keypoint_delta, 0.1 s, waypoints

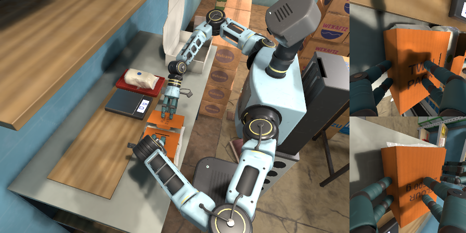R 11 735 631, -16 68 -72, -14 -73 -66, 54, tips 19 -35 132, 19 35 131, -19 35 131, -19 -35 131. L -29 746 449, 10 86 50, 18 -51 84, 55, tips 19 35 131, 19 -36 132, -19 -36 132, -19 35 131. Base. Camera 1636, 4 76 65, 100 -6 0

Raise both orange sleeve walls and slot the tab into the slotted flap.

R494486475506513529504534522t500501500i500500500m500501500r500501500 L498495495502493503505494514i500503499m500503499r500499500 B501499500
